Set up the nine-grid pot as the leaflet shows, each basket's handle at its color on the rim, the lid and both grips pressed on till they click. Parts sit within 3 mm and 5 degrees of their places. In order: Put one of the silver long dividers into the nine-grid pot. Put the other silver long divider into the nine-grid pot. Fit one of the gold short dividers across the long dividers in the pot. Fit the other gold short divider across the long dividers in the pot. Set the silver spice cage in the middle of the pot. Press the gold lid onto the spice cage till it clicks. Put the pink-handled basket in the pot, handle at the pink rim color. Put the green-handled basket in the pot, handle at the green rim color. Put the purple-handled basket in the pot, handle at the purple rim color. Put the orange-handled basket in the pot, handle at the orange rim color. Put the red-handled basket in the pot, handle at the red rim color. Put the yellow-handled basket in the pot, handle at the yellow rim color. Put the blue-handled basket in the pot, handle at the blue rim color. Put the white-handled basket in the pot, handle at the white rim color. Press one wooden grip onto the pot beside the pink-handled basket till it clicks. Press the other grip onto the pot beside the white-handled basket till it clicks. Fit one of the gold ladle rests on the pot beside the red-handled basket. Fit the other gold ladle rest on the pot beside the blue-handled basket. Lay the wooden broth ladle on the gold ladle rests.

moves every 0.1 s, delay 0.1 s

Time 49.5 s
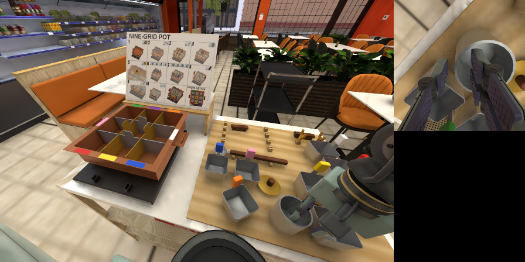C541 R566589272500600500449500586028e567549184

R500499500500500500472
hold
hold
hold
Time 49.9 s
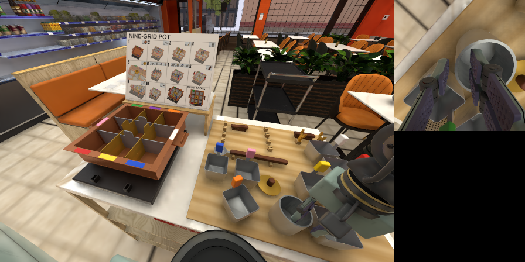C541 R566588272500600500449500586020e567549184

hold
hold
hold
hold
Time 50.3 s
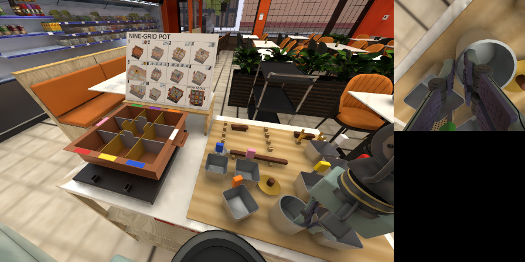C541 R566589272500600500449500586011e567549184

hold
hold
R500489501
R499477504
